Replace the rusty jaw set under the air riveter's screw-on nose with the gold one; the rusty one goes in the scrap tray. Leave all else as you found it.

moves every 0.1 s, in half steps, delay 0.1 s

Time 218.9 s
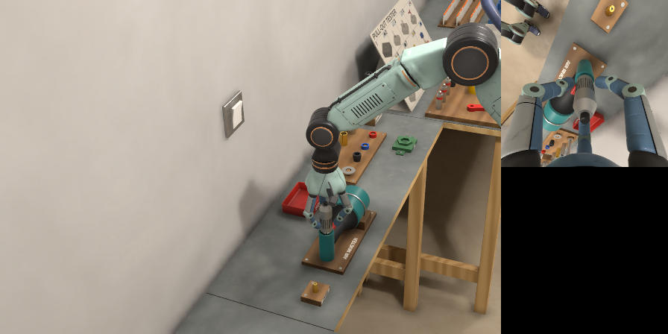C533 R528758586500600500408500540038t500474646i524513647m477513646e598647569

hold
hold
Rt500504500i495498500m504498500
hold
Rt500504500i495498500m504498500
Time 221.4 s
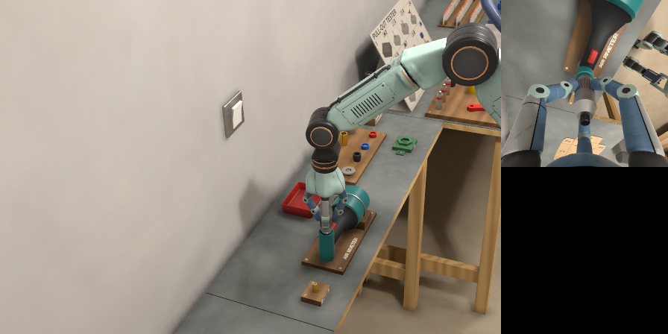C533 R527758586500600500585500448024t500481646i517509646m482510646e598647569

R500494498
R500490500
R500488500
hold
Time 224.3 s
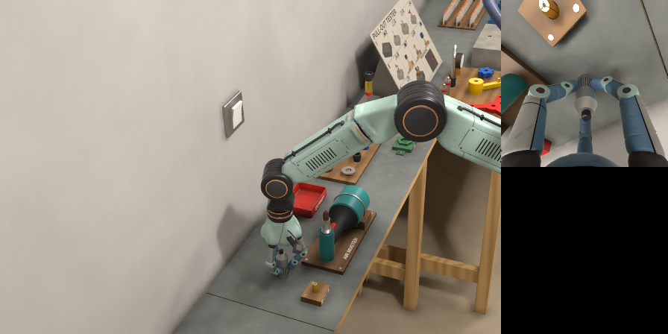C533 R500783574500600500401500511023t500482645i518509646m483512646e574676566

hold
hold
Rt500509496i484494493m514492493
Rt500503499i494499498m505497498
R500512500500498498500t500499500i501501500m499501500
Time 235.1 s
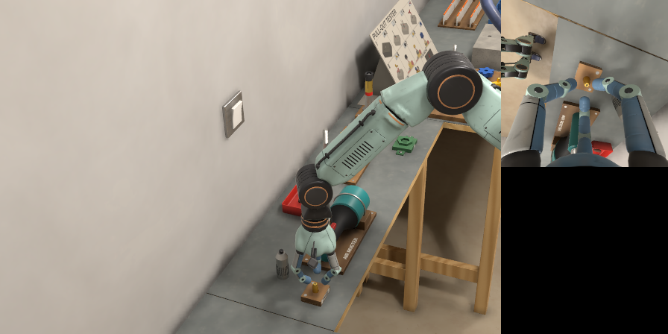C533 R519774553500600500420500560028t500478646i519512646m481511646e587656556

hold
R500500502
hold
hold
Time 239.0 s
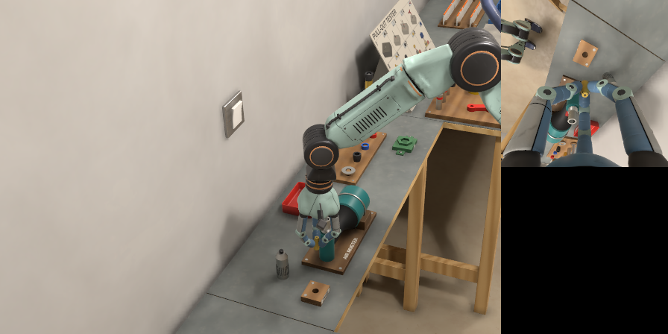C533 R521752563495600502413495549009t500488646i512507646m489506646e599645559

R528462579505492512500i489493494m510494495
R528488577507492514500
R524506568508490517500t500506497i493495496m506496497
R517522548507490514500
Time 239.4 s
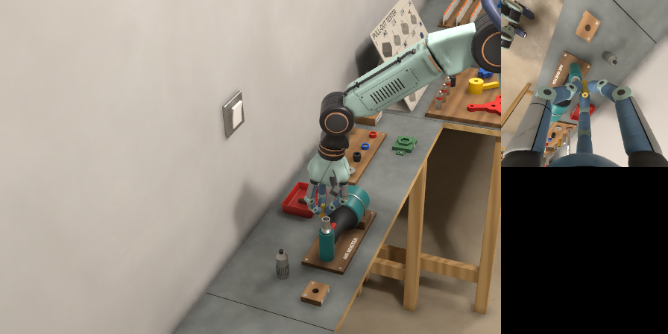C533 R527743580483599504411483542009t500488646i512507646m490506646e612637564

R508530525506492510500
R504530509505496505500
R501522502
R500512500
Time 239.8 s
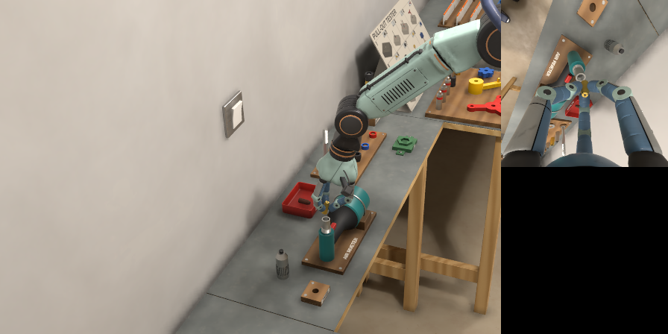C533 R528748586477597507410476537009t500488646i512507646m490506646e613637565

R498504500500498500500
hold
R500500498500500500500
hold
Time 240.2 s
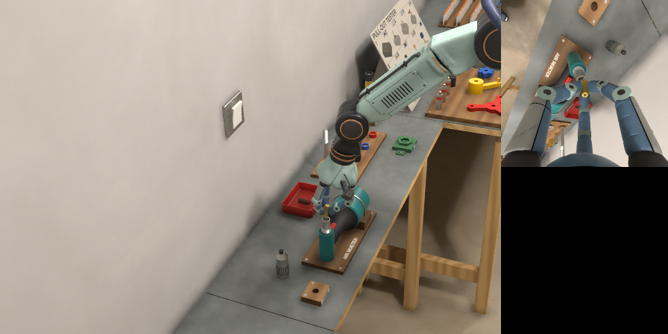C533 R528750586477597507410476536009t500488646i512507646m490506646e612638565

hold
hold
R501504502
R501508502498500501500
R500510500
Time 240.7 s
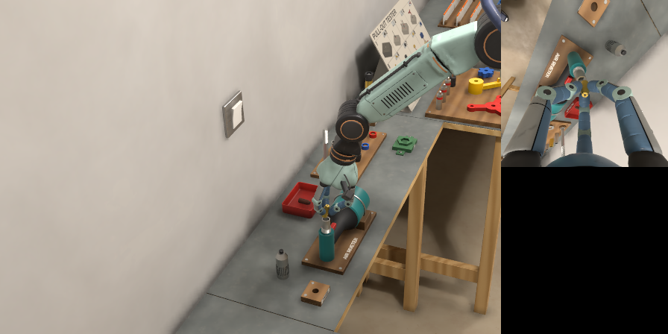C533 R528750585477597507410476536009t500488646i512507646m490506646e612638565

R500512500
R502510499
R506506500
R504504499499500496500
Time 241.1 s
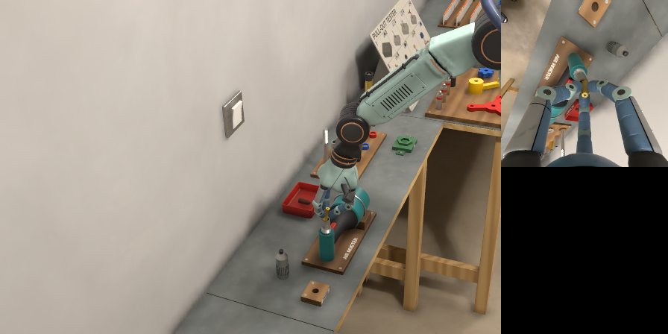C533 R528752586476597506410476537009t500488646i512507646m490506646e611638566

R500502498498500491500
R498502500496500484500
R493502502494500476500
R491502504492500473500
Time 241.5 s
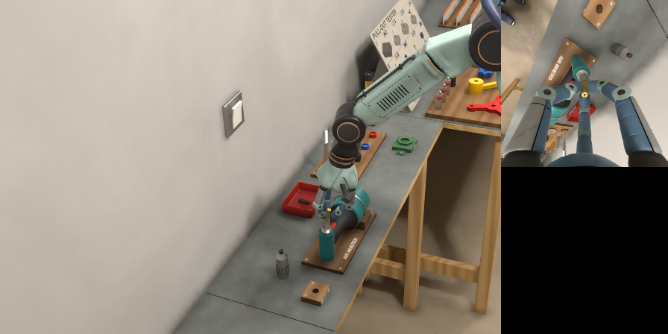C533 R529753585485599504408485537009t500488646i512507646m490506646e606641567

R491506502493500478500
R494508500496500484500
R496510501498500493500
R500510500
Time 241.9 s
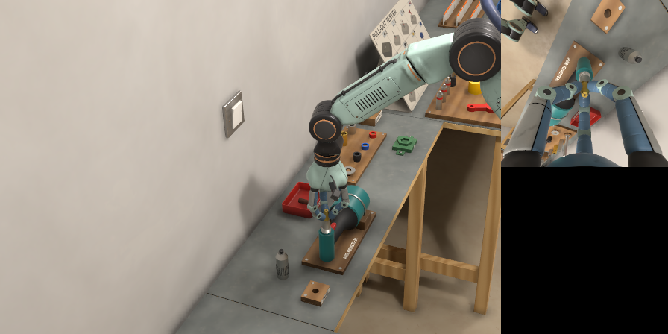C533 R528754586500600500407500537009t500488646i512507646m490506646e600646569

R500504500
hold
Rm507496496
Ri492495496
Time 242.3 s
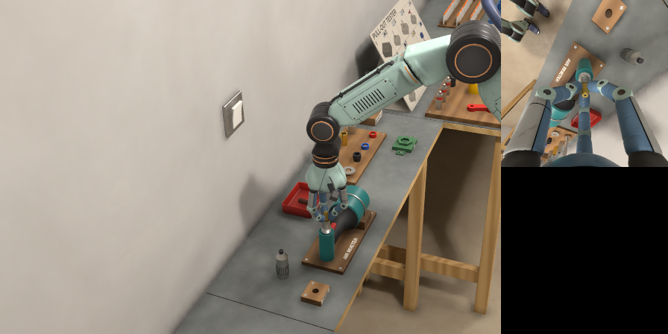C533 R528755586500600499407500537009t500488646i512507646m490506646e600646569

Rt500504498i495497497m505497497
Rt500501500i499499500m501499500
Rt500498500i501501500m499501500
R500500500500498500500t500496500i503502500m497502500
R500498500t500493500i506503500m494504500
R500490500500498500500t500485500i514508500m485509500
R498480500500496500500i511506500m488507500
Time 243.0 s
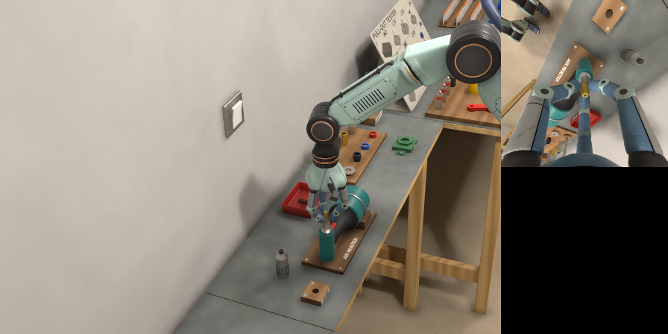C533 R528754586500600499407500536020t500482647i516509647m485509646e600646569

R493464496500492500500t500492500i507504500
R480454491500490500500
R457458483500488500500
R436476476500488500500
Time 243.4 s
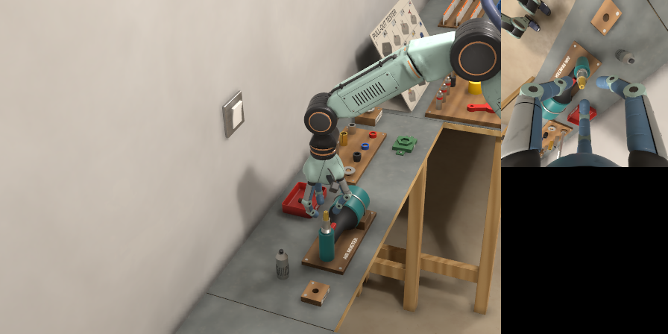C533 R525747585499600499405500531042t500471647i525515647m475515646e601645568

R419504469502488500500
R413530468502488500500
R425554471500488500500
R440568477500486500500
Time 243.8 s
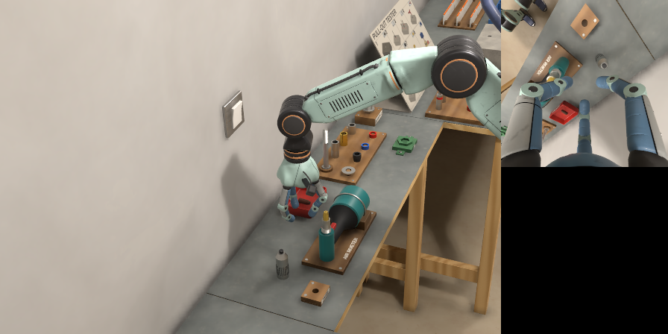C533 R509747578500600500403500522042t500471647i525515647m475515646e590654566

R458568485500488500500
R475560492501490502500
R488542497501494502500
R498524500500496502500
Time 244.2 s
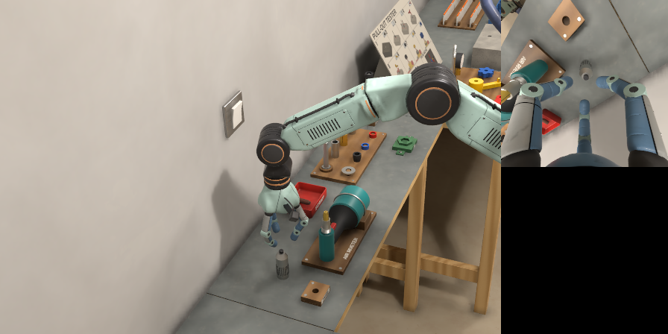C533 R499761575500600500401500513042t500471647i525515647m475515646e580666565

R500510500
hold
hold
R500510500
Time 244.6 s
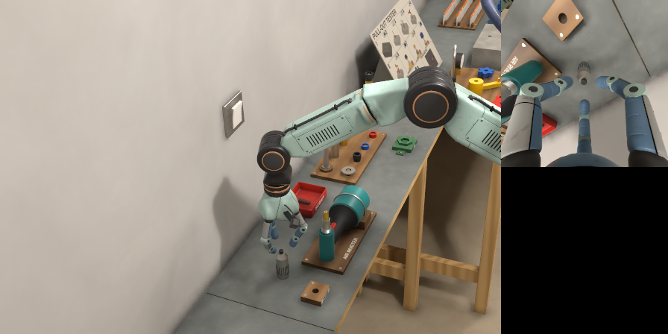C533 R499765574500600500401500512042t500471647i525515647m475515646e579667565

R500522500
R500540500
R500556500500500498500
R500566500
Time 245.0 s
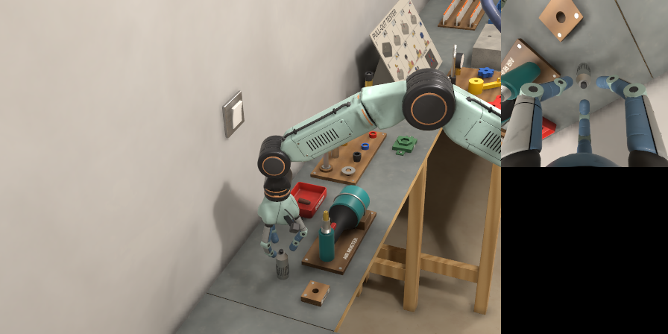C533 R499771574500600500401500512042t500471647i525515647m475515646e577671565

R500562500
R500548500
R500530500
R500514500
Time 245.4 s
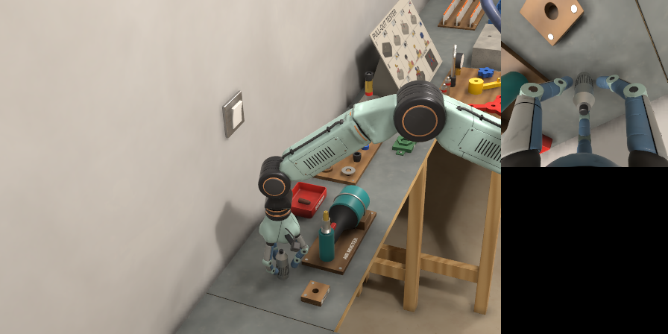C533 R499783574501600500401501512042t500471647i525515647m475515646e574676565

hold
hold
hold
Rt500505500i496497500m504498500
R502500500
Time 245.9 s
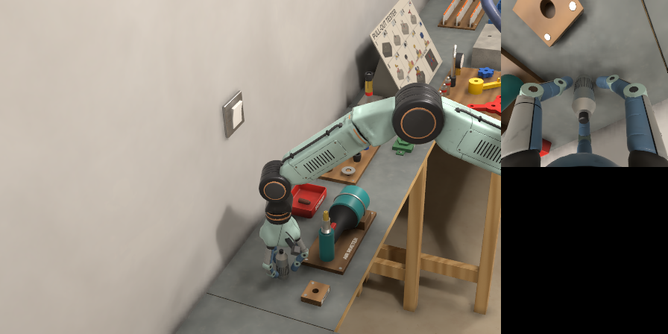C533 R499784574500600500401500512040t500472647i524514647m475515646e574677565

R502500500500498500500t500505500i496497500m504498500
Rt500505500i495498500m504497500
Rt500505500i495498500m504497500
Rt500505500i495498500m504497500
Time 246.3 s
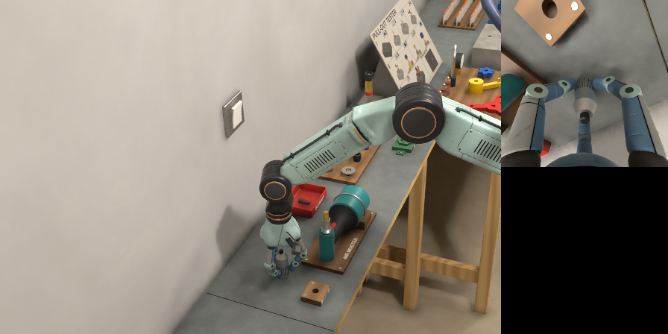C533 R500784574500600500401500511028t500479647i519511647m480511646e574676566

R500500502500498500500t500500499i500499500m504498500
Rt500504498i495497498m504498498
Rt500510495i488492493m511494494
R500500498500498500500t500516493i481489489m517490490
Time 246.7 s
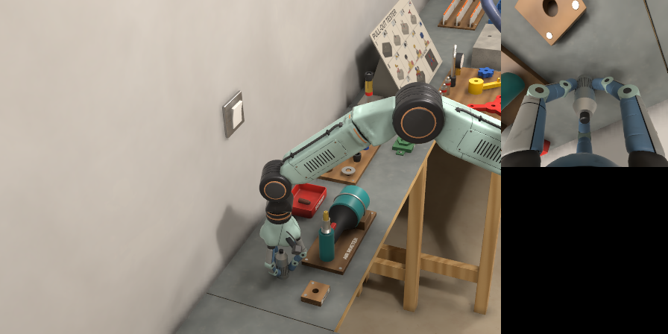C533 R500784575500600500400500510025t500480646i518511647m482510646e574676566

R500492498500486500500t500516493i480489489m518490490
R500480500500472500500
R505460503500450500500
R509438504500426500500i482488489
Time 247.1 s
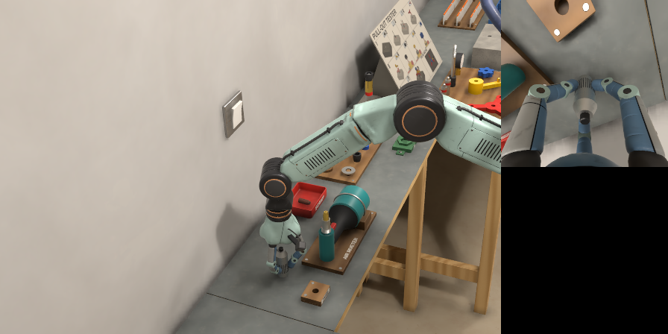C533 R500780575500600500401500488024t500481646i517511646m482510646e575674566

R515418506500408500500
R523406508500400498500
R525402508500398498500
R525402508500396498500
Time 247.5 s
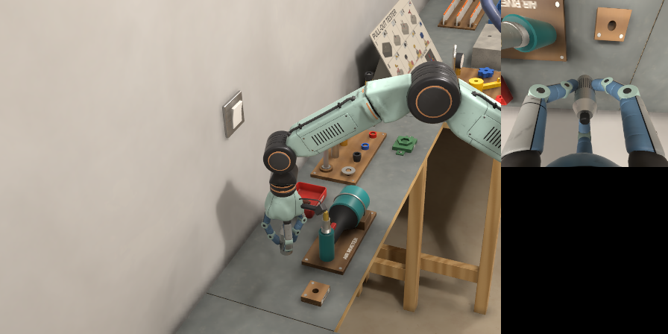C533 R503763576500600500427500432024t500481646i517511646m482510646e581665566

R527402509500396498500
R528406511502398499500
R535418515502396500500
R547438518500396498500
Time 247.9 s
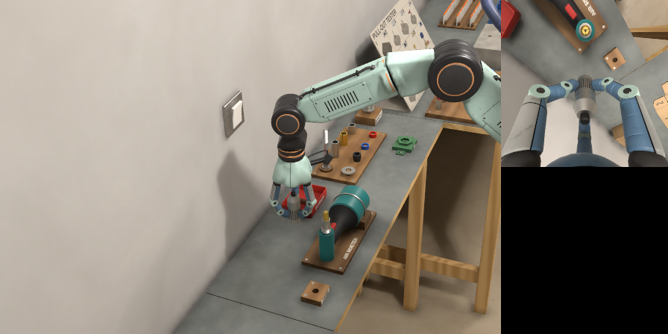C533 R510741579500600500505500400024t500481646i517511646m482510646e593651565

R562464524500396498500
R570494526500398498500
R560518523500406498500
R545530518500414498500
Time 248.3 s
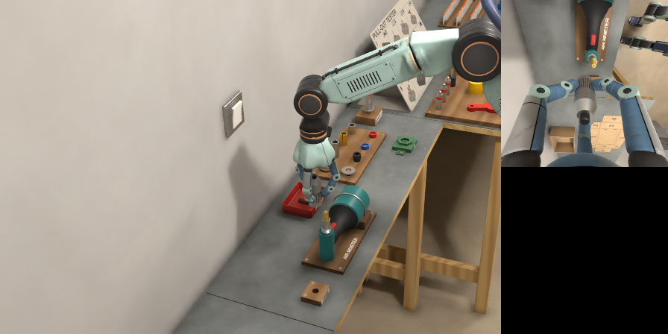C533 R523737584500600500566500425024t500481646i517511646m482510646e602644566

R525530508500436498500
R509520504500462500500
R502510500500482500500
hold
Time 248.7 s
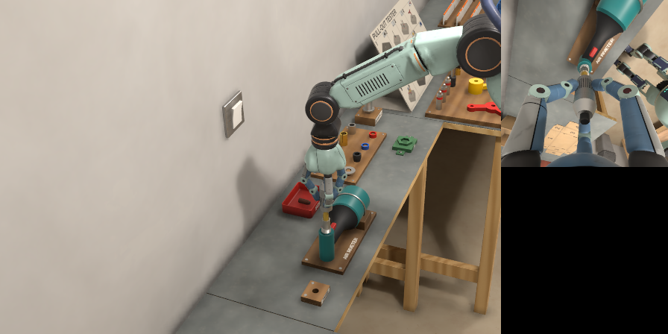C533 R528743586500600500591500459024t500481646i517511646m482510646e604643567

hold
R500498500
hold
R500504502
R498512501
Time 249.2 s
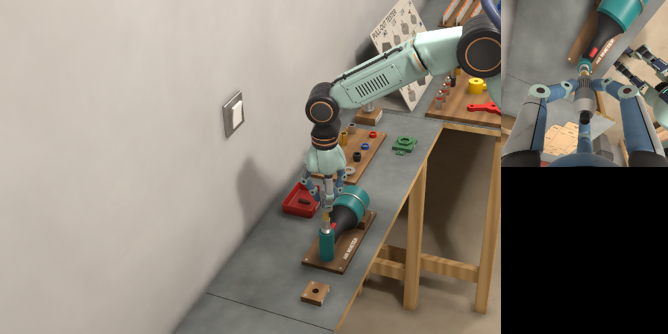C533 R527743586500600500591500459024t500481646i517511646m482510646e604643567

R498522501
R498530501
R500532500
R500528500
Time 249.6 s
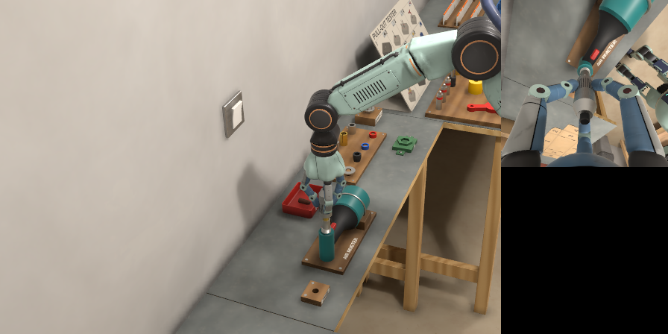C533 R527748586500600500591500459024t500481646i517511646m482510646e602644568

R500526500
R500528500
R500530500
R500526500
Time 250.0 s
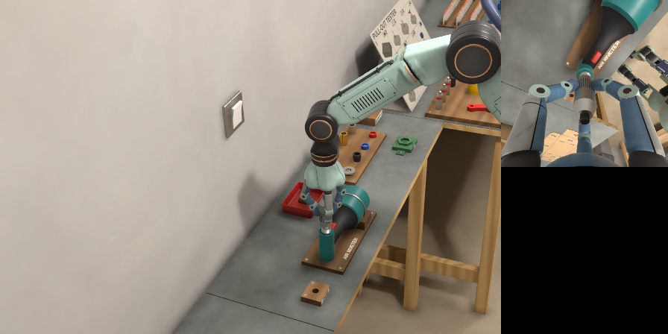C533 R527755586500600500591500459024t500481646i517511646m482510646e599647569

R500520500
R502514500
hold
R500502500
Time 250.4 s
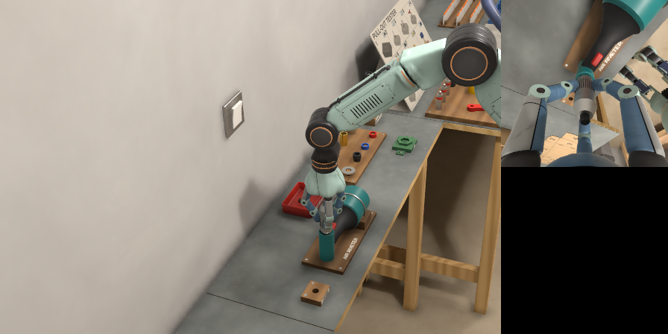C533 R527758586500600500591500459024t500481646i517511646m482510646e598648569

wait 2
R500502500500528500500
R500502500500558500500
R500504500500584500500
R502504500500602500500
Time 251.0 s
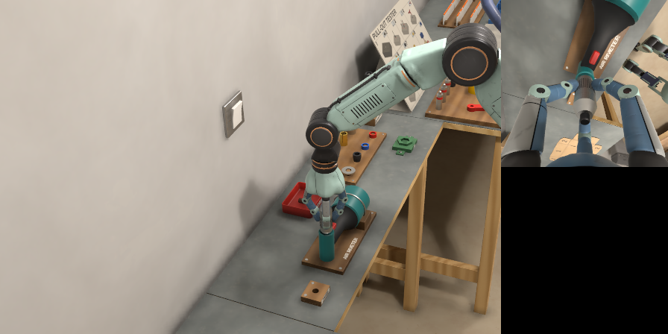C533 R527758586500600500576500435024t500481646i518511646m483511646e598648569

R502502500500610500500
R502502500500612500500
R502504500500610502500
R502504500498614501500
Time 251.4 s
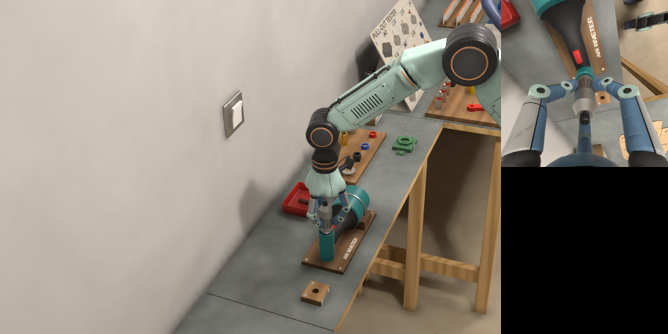C533 R527758586500600500506500400024t500481646i518510646m483511646e598647569

R502502499498614500500
R502502499498612500500
R502504499500612500500
R500504498500610500500
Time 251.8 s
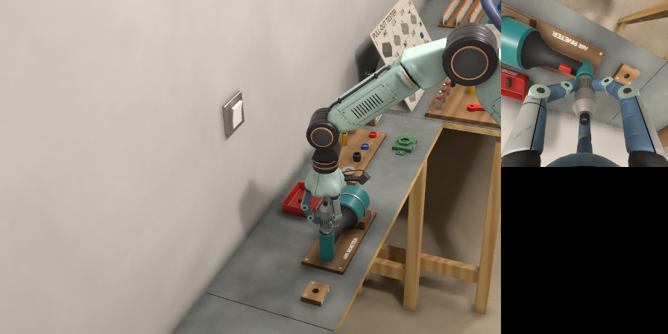C533 R528758586500600500429500429024t500481646i518510646m483511646e598647569

R500502498498610501500
R500502498498610501500
R500504498498612500500
R500504498498610500500
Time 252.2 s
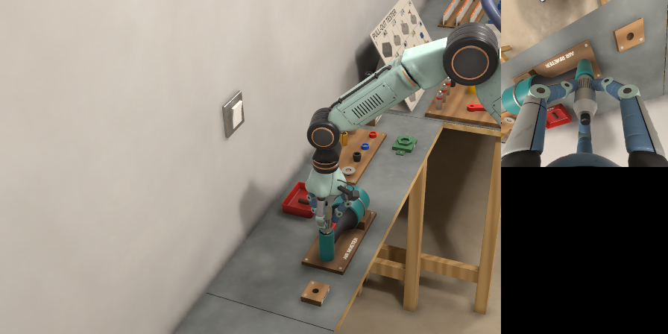C533 R528758586500600500400500505024t500481646i518510646m483511646e598647569

R499502498500610502500
R499502498500610502500
R499504498498612500500
R498504500498610500500
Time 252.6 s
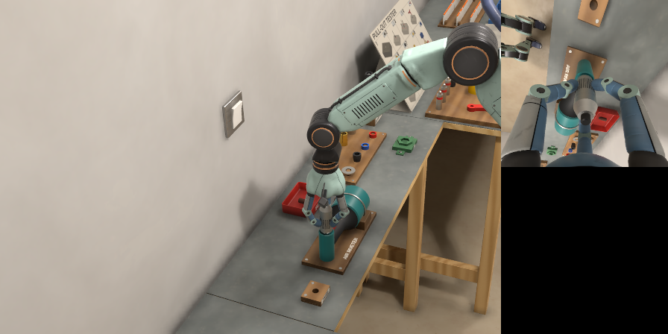C533 R528758586500600500429500570024t500481646i518510646m483511646e599647569

R498502500500610502500
R498502500500612502500
R498504500500612502500
R498504500500610500500
